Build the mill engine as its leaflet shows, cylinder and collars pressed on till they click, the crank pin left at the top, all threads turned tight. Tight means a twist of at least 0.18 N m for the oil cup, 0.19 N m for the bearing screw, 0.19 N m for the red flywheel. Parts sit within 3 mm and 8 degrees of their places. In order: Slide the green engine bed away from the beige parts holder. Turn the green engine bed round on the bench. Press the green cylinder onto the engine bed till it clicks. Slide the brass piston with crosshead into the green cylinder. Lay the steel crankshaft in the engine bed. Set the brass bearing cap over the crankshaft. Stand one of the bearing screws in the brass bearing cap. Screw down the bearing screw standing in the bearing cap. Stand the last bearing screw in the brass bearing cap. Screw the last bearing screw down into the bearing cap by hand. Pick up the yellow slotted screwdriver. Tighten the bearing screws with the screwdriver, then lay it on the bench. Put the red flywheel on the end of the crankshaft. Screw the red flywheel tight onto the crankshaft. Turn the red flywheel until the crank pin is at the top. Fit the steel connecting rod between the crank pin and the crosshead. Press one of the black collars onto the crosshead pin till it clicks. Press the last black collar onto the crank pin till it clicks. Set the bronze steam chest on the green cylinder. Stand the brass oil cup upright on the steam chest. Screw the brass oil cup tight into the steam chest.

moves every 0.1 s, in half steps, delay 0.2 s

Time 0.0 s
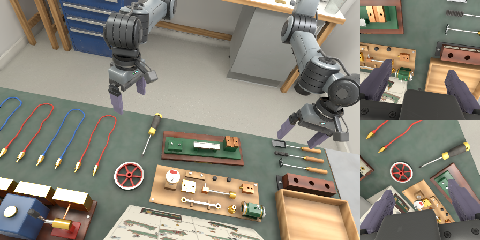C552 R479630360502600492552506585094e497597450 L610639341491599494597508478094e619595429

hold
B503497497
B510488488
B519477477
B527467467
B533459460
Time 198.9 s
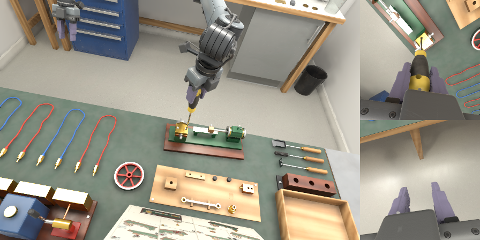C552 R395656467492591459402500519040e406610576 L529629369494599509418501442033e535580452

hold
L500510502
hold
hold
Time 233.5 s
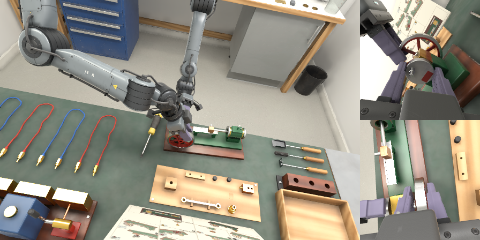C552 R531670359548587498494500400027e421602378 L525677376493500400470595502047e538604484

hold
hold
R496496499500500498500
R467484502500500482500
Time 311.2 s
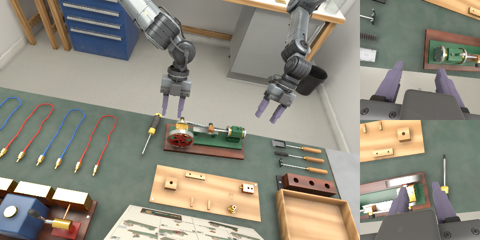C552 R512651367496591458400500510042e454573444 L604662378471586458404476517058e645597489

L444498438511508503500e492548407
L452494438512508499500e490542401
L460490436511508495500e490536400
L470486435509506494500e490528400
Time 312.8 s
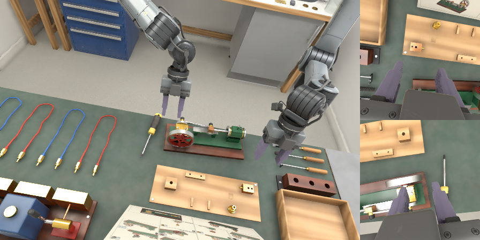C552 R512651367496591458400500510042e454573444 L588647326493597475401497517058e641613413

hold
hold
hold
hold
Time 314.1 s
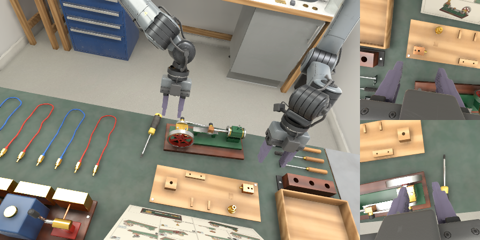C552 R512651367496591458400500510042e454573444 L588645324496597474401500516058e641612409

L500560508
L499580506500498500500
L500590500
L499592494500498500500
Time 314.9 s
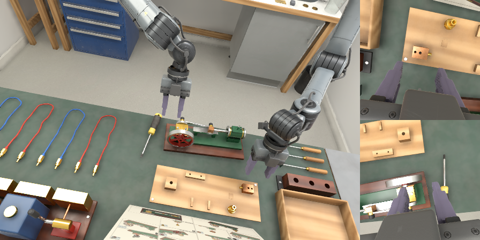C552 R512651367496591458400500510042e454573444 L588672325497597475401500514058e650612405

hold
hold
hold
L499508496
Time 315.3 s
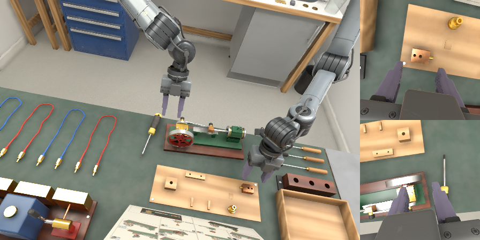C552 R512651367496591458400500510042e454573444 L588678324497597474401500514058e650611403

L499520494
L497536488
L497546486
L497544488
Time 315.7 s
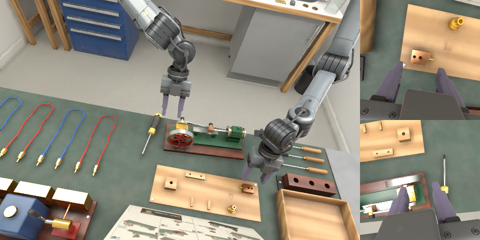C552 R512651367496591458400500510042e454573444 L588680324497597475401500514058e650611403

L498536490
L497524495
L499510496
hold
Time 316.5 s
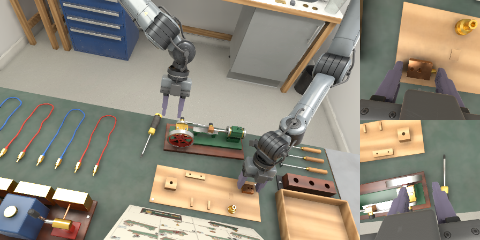C552 R512651367496591458400500510042e454573444 L587690320497597474401500514058e646608398

hold
L500500502
L500500502500500500460
L500500500500500500490
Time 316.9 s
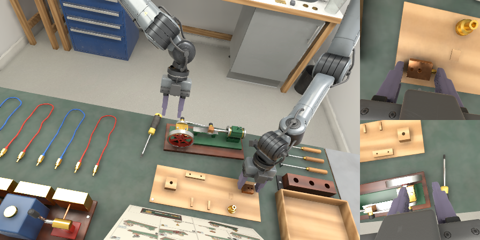C552 R512651367496591458400500510042e454573444 L587690320497597474401500513048e646608398

L500500500500500500490
L500500500500500500490
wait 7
L500494500
L500484500
L499470506
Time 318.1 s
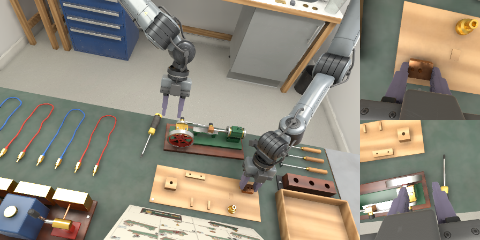C552 R512651367496591458400500510042e454573444 L587690320497597474401500513039e646608398

L499458515
L497446532500498500500
L493442549
L492446562500498500500
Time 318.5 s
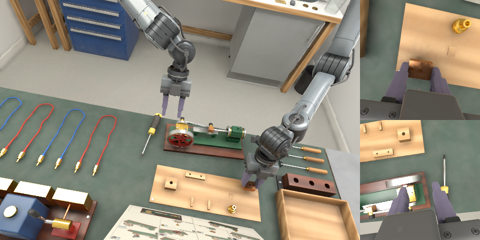C552 R512651367496591458400500510042e454573444 L588684322497597474401500513039e648610401

L492450570500498500500
L491452574500498500500
L490454579500498500500
L489458581500498500500
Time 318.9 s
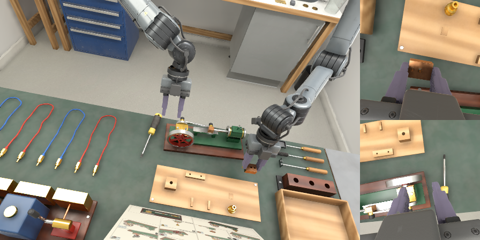C552 R512651367496591458400500510042e454573444 L586672335497597474401500512039e653613411

L487460583
L488464585502498500500
L487470583502496500500
L488482577500496500500
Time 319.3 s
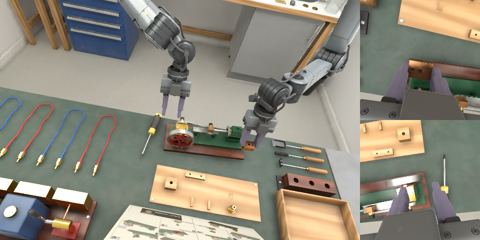C552 R512651367496591458400500510042e454573444 L583663353497596474401500510039e658615419

L489492566
L492504545500498500500
L495510524
L496506509
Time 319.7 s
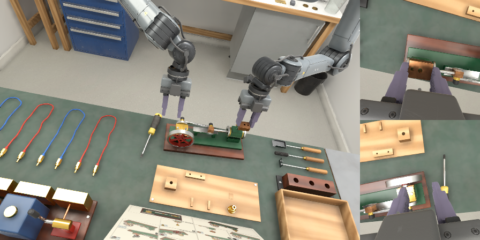C552 R512651367496591458400500510042e454573444 L581658370498597474400500508039e664615421

hold
hold
hold
L500502500
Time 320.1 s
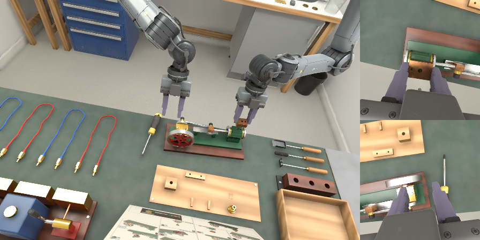C552 R512651367496591458400500510042e454573444 L580660373498597474400500507039e665614421

L498506500
L498508500502498500500
L500510500
L500512500500500500500
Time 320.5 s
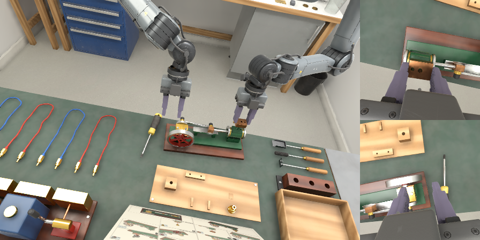C552 R512651367496591458400500510042e454573444 L580661373498597474400500507039e665614420

L502510500
L500506502
hold
hold
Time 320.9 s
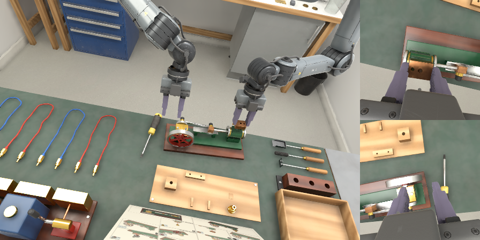C552 R512651367496591458400500510042e454573444 L580663373498597475400500507039e665614420

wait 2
L499500502
L499502502502500500500
L499504502
L499504502
L500504502
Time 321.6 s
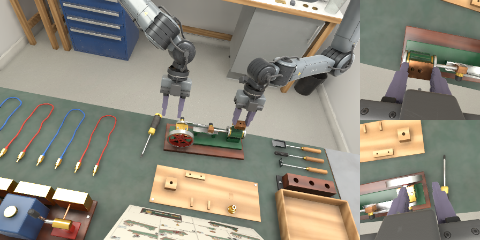C552 R512651367496591458400500510042e454573444 L580663373498597475400500507039e665614420

L500504502
hold
hold
L501502504
hold
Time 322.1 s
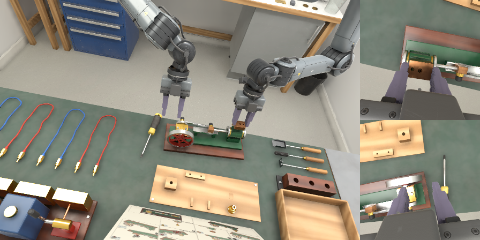C552 R512651367496591458400500510042e454573444 L580664373498597475400500507039e665614420

hold
L503502503
L502502501
hold
L502502500
L500502500
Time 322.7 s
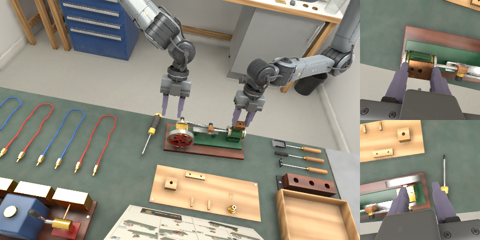C552 R512651367496591458400500510042e454573444 L580664373498597475400500507039e665614420

L498502500
hold
L497502503
L497502505
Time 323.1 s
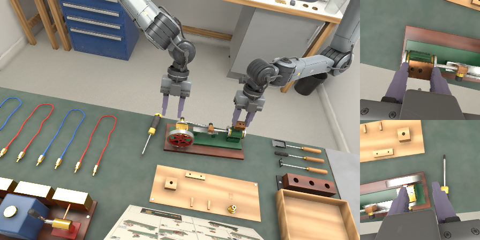C552 R512651367496591458400500510042e454573444 L580664373499597475400500507039e664615420

L499502504
L501502506
L501502504
L501504504
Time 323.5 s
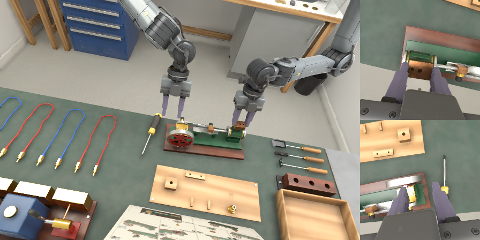C552 R512651367496591458400500510042e454573444 L580664373499597474400500506039e665614420

L500504502
L500506502
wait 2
L501504504
L501502506
hold
L503502503
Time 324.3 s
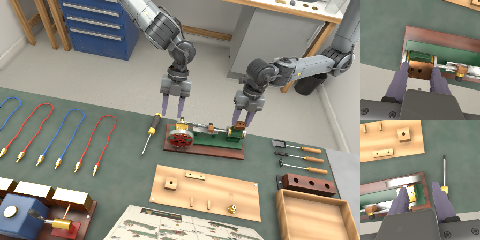C552 R512651367496591458400500510042e454573444 L580664373498597475400500507039e665614420

L504502501
L504502499
L501502498
L498502499
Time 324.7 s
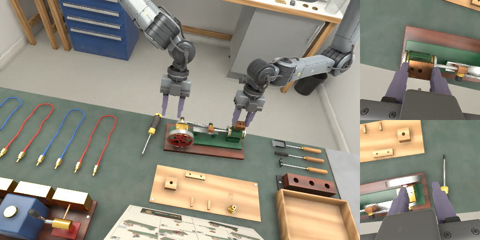C552 R512651367496591458400500510042e454573444 L580664373498597475400500507039e665614420

L496502499
L494502501
L495502503
L497498505
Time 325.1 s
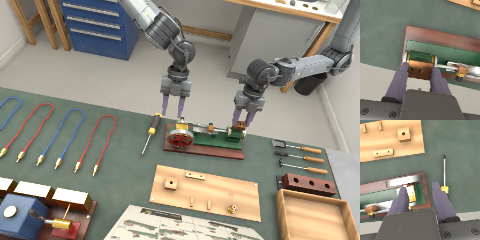C552 R512651367496591458400500510042e454573444 L580664373499597475400500507039e664615420

L498498507
L499498506
hold
L499500504
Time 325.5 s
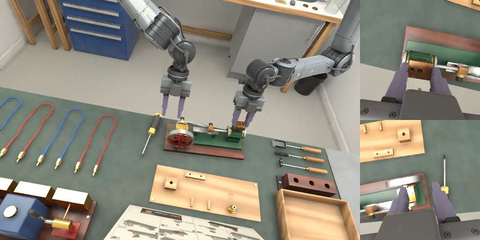C552 R512651367496591458400500510042e454573444 L580664373499597474400500506039e665614420

hold
L499502502
hold
hold
hold
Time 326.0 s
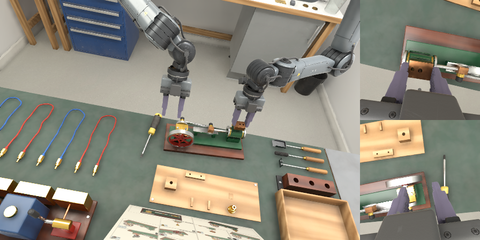C552 R512651367496591458400500510042e454573444 L580665373499597475400500507039e665614420

L500502502
L500506502
L499508502
L499506502
L499506502
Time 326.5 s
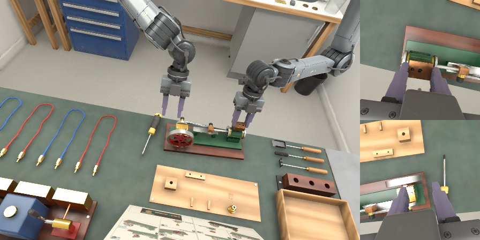C552 R512651367496591458400500510042e454573444 L580666373499597475400500507039e665614420

hold
hold
hold
L499502502
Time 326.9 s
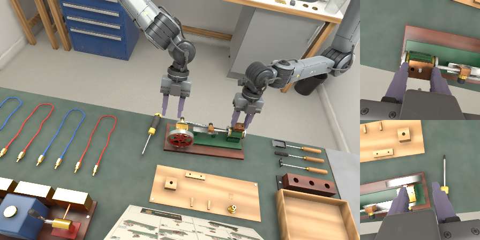C552 R512651367496591458400500510042e454573444 L580667373499597475400500507039e665614419

L499504502
L499504502
L499504502
hold
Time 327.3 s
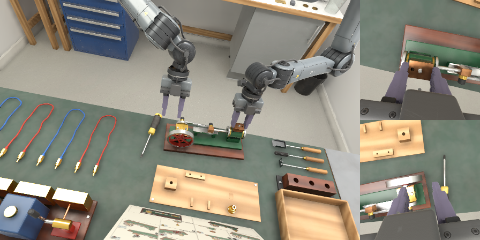C552 R512651367496591458400500510042e454573444 L580668373499597475400500507039e665614419

hold
hold
L499500502500500500513
hold
hold
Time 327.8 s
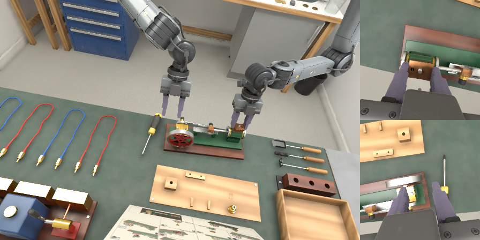C552 R512651367496591458400500510042e454573444 L580668373499597475400500507039e665614419

hold
hold
hold
hold
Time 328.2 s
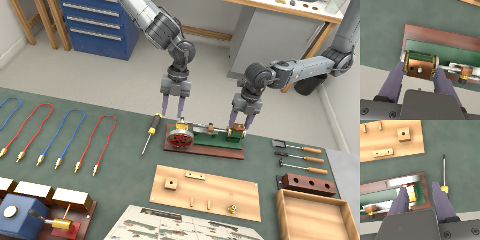C552 R512651367496591458400500510042e454573444 L580668373499597475400500507052e665614419

hold
L500492500
L500482502500502502478
L501468498497506503500
L501460485493510504500
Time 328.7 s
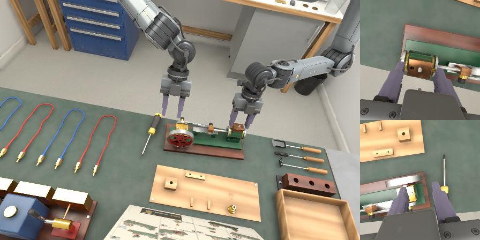C552 R512651367496591458400500510042e454573444 L579667373498597475400500507052e665614419

L499466455487516507500
L497480429482522511500
L497496412480524511500e524484455
L495510404480522509500e521480443
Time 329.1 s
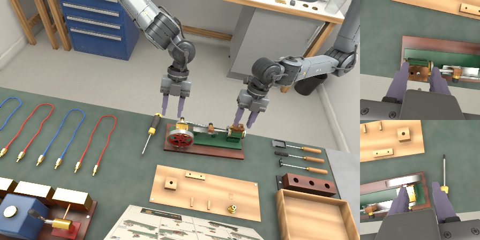C552 R512651367496591458400500510042e454573444 L579660367491595469401497517031e667614419

L494518399482520509500e518478440
L494524399482518509500e514476441
L494526399481518507500e509474442
L494530401481518507500e501474446
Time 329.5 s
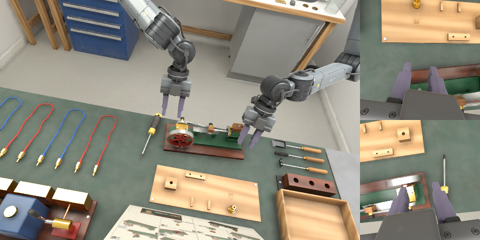C552 R512651367496591458400500510042e454573444 L579662346479588457406494533030e672610407

L493532403481518507500
L490534408481516507500
L486534415481516507500
L485534423481514505500
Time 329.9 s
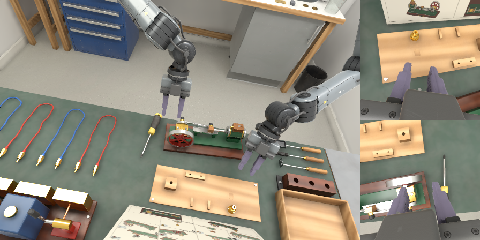C552 R512651367496591458400500510042e454573444 L577669324469580449412496547030e672604395

L489528445484512504500
L491520469488508503500
L495512487
hold
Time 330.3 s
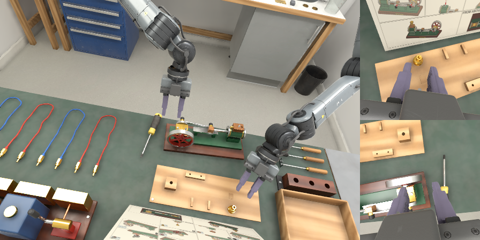C552 R512651367496591458400500510042e454573444 L575675310462573443416499555030e666602389

hold
hold
hold
hold
L495506495
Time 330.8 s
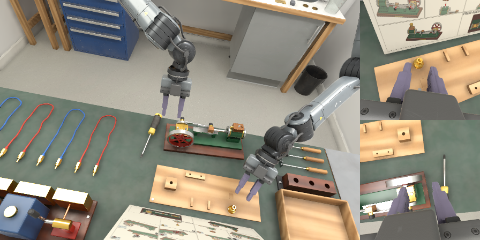C552 R512651367496591458400500510042e454573444 L574676308460571442417500556030e664602388

L491516490
L483528481
L481536474498500500500
L481532474
